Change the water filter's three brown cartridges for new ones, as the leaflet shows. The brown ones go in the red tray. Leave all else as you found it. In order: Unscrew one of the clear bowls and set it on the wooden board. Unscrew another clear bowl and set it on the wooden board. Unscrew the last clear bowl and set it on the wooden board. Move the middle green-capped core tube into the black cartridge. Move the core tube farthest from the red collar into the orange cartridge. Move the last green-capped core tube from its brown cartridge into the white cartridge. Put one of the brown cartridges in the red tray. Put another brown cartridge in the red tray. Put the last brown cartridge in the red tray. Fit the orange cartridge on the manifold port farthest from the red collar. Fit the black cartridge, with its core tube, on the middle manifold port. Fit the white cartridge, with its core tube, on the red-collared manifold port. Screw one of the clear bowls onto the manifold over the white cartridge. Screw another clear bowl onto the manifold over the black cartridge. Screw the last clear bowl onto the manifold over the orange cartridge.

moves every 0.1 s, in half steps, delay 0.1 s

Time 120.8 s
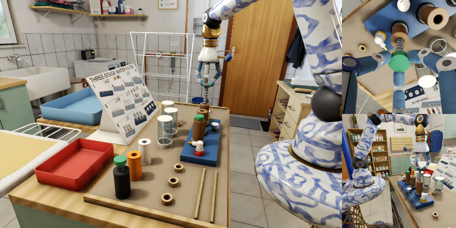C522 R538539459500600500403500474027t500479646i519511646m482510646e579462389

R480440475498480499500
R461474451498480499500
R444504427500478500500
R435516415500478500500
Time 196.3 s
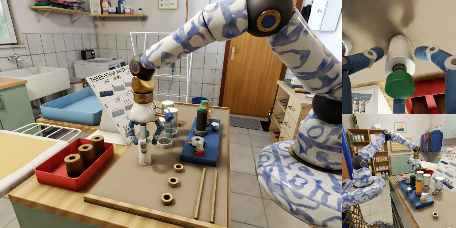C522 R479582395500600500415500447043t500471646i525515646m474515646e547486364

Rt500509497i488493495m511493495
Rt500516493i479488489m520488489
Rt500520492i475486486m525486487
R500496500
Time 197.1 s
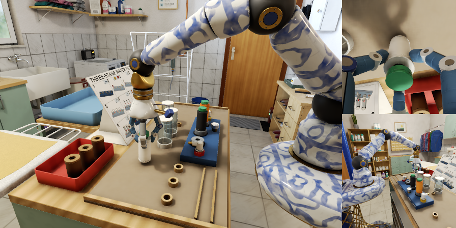C522 R479576395500600500415500447034t500475645i522512645m479513645e550483364

R539430517
R563444526498498499500
R578452532498496499500
R585456536e566450509
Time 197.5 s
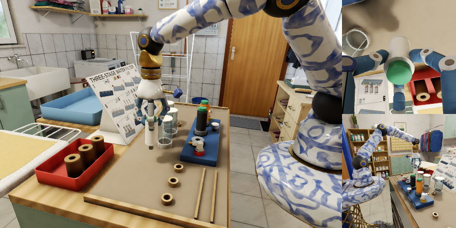C522 R489562399499600500416499446034t500476645i522512645m479513645e561472367

R589462538501498498500e568454510
R592468540501496498500e571456517
R594482541
R595494540501498498500
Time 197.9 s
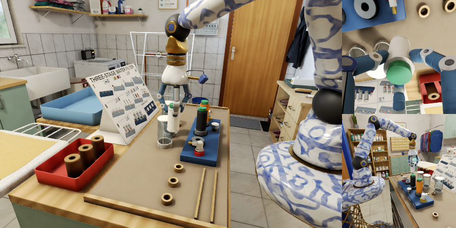C522 R506555407498600500417499444034t500476645i522512645m479513645e573464369

R585508536501498498500
R570520530499496497500
R544530520
R520532509501498498500
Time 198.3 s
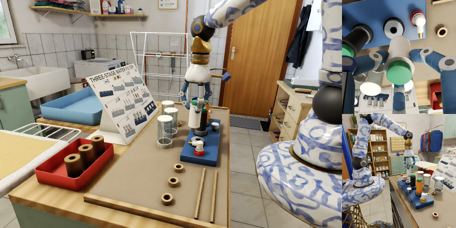C522 R524556415498600500418498443034t500476645i522512645m479513645e585458375

R506522501
hold
Ri476488487
hold
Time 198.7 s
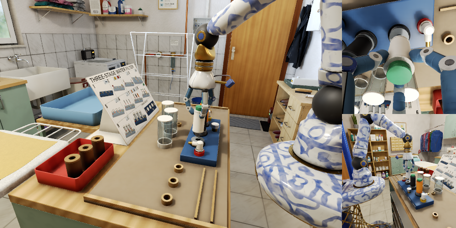C522 R526561416499600500419499442034t500476645i522512645m479513645e585459375

R500500500
R500508500502500497500
R501516498504500497500
R501520498
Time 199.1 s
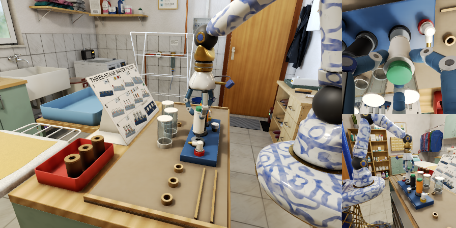C522 R526563416501600501419501442034t500476645i522512645m479513645e583459374

R503520499
R500520500
R500520500
R500522500
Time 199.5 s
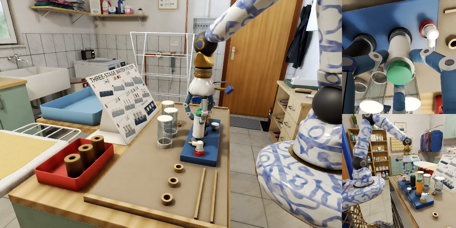C522 R526568415500600502419501442034t500476645i522512645m479513645e581460374

R502522501501500498500
hold
R500502500
hold
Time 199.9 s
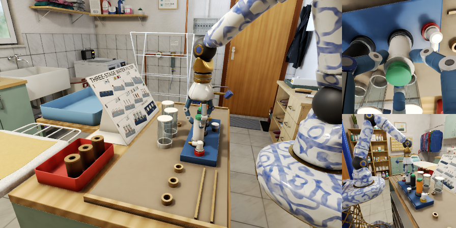C522 R527570416501600502419502442034t500476645i522512645m478513645e578461374

hold
R500502500t500509496i488494495m512493495
Rt500501500i499500500m501500500
Rt500499500i501500500m499500500
Rt500498500i501501500m499501500
Rt500498500i501501500m499501500
Rt500498500i502501500m498501500
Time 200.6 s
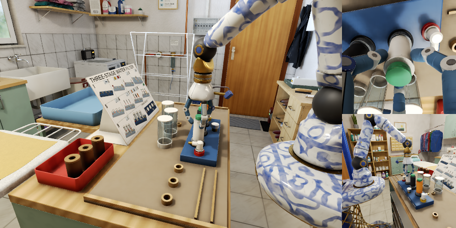C522 R526571416501600502419502442039t500473646i524514646m476514646e578461374

Rt500491500i508505500m492505500
Rt500485501i513507501m487507501
Rt500486501i512507501
Rm492504501
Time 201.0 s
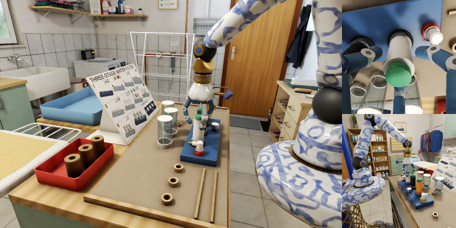C522 R527571416501600502419502442064t500460647i534520647m466520646e578461374

hold
Rm498501500
R500488500
R500470500
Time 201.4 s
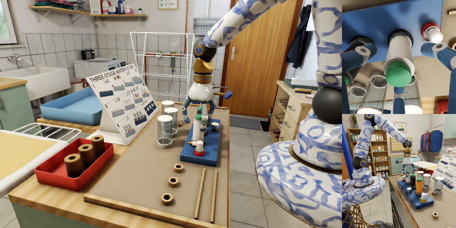C522 R526570416501600502419502442071t500457647i538522647m462522647e579461374

R498450499
R496434500
R481442505500476500500e513496501
R459470511498436499500e475510500
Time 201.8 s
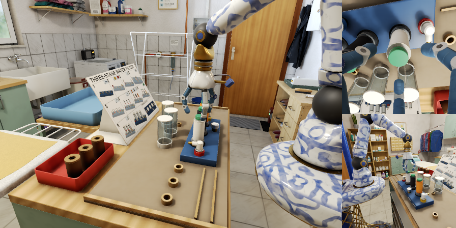C522 R525558416500600502423502436071t500457647i538522647m462522647e585459374

R433498517497408498500e440524505
R416516524497400498500e419536514
R409524527498398499500e417542522
R410524525497398501500e425544531
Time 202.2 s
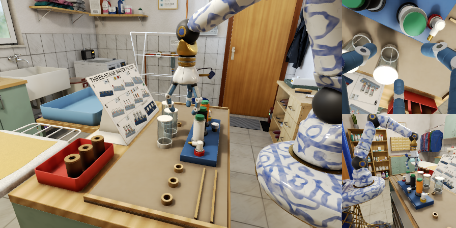C522 R508559420502600501484501401072t500457647i538522647m462522647e569466377

R422520520496398503500e444538535
R444516514498398503500
R467510509498422503500
R486504504499462502500
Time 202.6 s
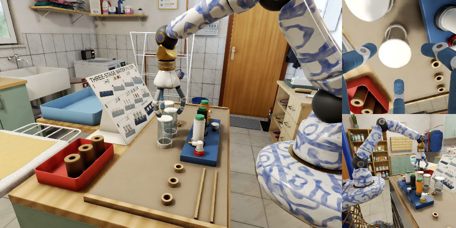C522 R495563424501600500551499414072t500457647i538522647m462522647e560472384

hold
hold
R502516501501500503500
R503534502
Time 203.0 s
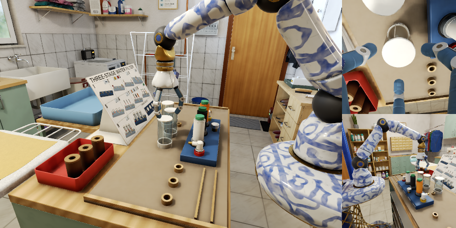C522 R495564424500600500555500417072t500457647i538522647m462522647e560473384

R503540502
R502536501
R501522498
hold
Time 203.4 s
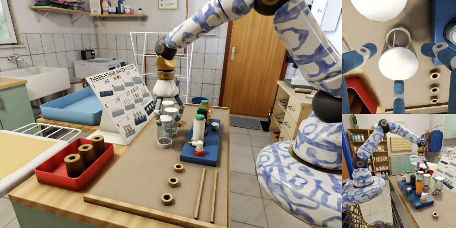C522 R495571424500600500555500417072t500457647i538522647m462522647e558474385

hold
hold
Rt500503500i497499500m503499500
Rt500509500i493496500m507496500
Rt500512500i489494500m511494500
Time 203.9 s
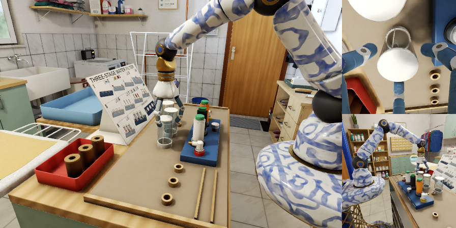C522 R495571424500600500555500417066t500460647i535521647m464521647e558474385

Rt500505500i496498500m504497500
Rt500505499i493496498m507496498
Rt500512496i485491494m516490494
Rt500521492i475485488m526485488
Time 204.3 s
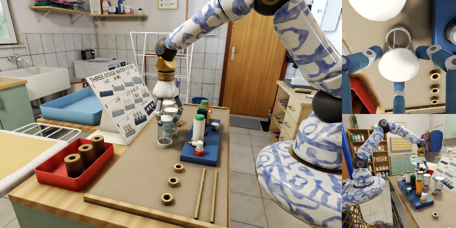C522 R495571424500600500555500417053t500466647i529517646m470518646e558474385

Rm525485488
R500496500t500520492
R500476500
R502454501
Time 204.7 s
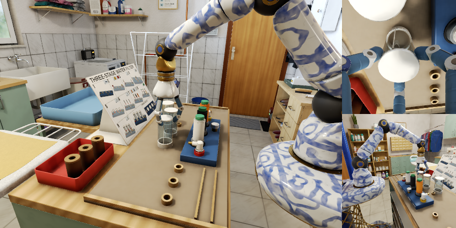C522 R495570424500600500555500417051t500467646i529516646m471518646e558474385

R514428496500498500500m524484489
R525408493500496500500e545466486
R538398489500496500500e555462483
R548400488501494498500
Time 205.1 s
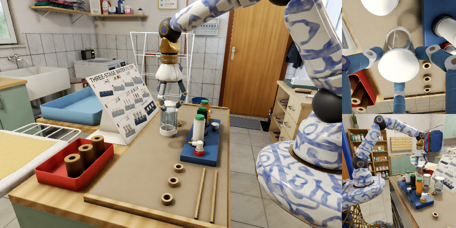C522 R500551422499600500557501418051t500467646i529516646m471518646e568467382

R556406486499494497500
R565414482
R579438478498496499500
R589464477499494497500i476488490m523483489
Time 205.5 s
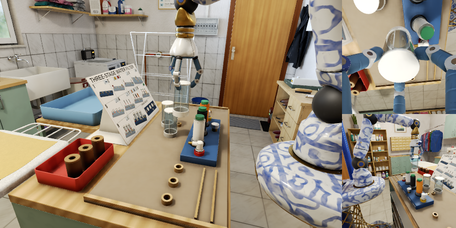C522 R514534419499600500560501420051t500467646i529516646m471518646e586458381

R575484480499494497500
R552494486499494497500
R525500491
hold
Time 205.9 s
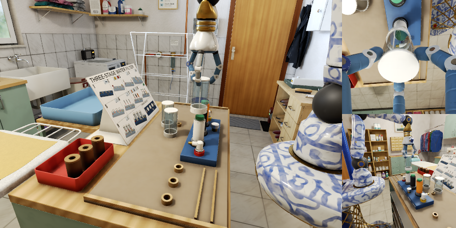C522 R526532415500600500563500422051t500467646i528517646m470517646e599455381

R500500500
hold
R502502501
R502516501
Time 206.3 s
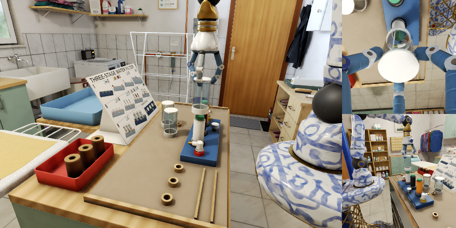C522 R526532415500600500563500422051t500467646i528517646m470517646e598455381

R503536502
R502556501
R502572501
R500580500
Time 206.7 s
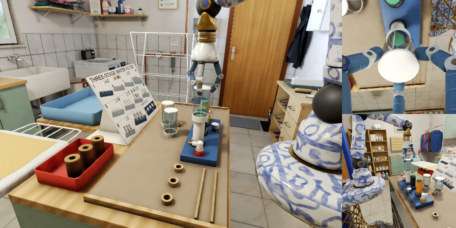C522 R527544416500600500563500422051t500467646i528517646m470517646e595456381

R502578501
R502564501
R502548501
R500534500
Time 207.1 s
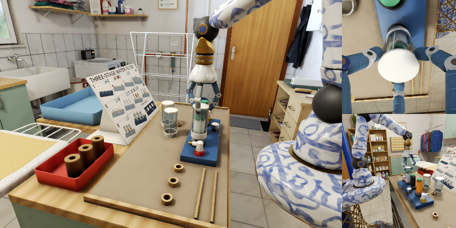C522 R527558416500600500563500422051t500467646i528517646m470517646e589457381

R500526500
R500512500
hold
R503502499
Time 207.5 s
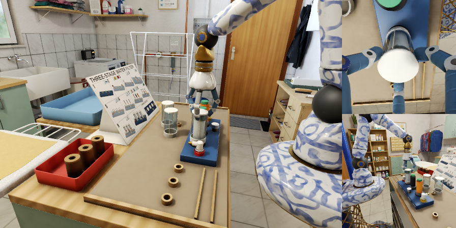C522 R527562416500600500563500422051t500466646i528516646m470517646e587458381

Ri478487490m524483489
R503502499500508500500
R502502501500546500500
R502502501500584500500
R502502501501604498500e493502487
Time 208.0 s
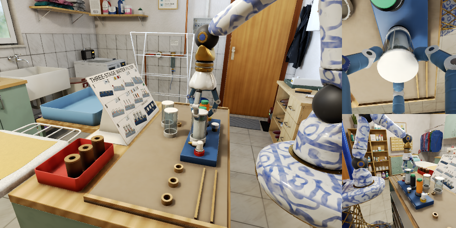C522 R527562416500600500544500410051t500466646i528516645m470517646e587458381

R502502501501608498500
R502502501500608500500
R502502501500608500500
R501502503501610498500
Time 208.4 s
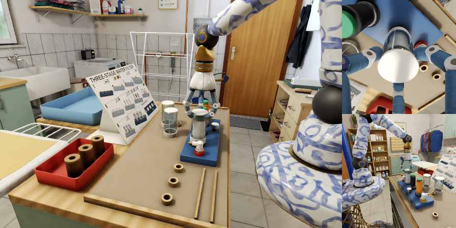C522 R527562415499600500467500406051t500466646i527516645m470517646e587458379

R501502503501610498500
R501500503500608500500e491502483
R503500504500608500500
R503502504501610498500
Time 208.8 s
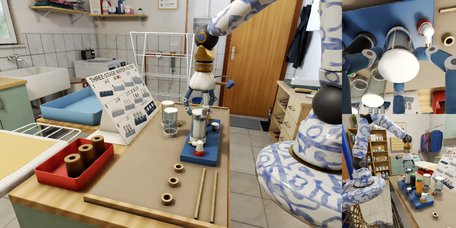C522 R526562415499600500409499459051t500466646i528516646m470517646e585459376

R503500504501610498500
R503500502500608500500
R505500503500608500500m522481489
R505500503501608498500e486506476
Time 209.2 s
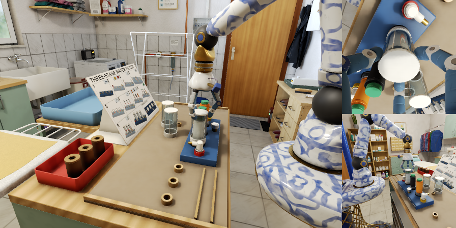C522 R526562415499600500407499537051t500467646i529516646m471518646e583459373

R505500503501608498500
R503500502500610500500
R505500503500610500500
R505500503501608498500e480512466
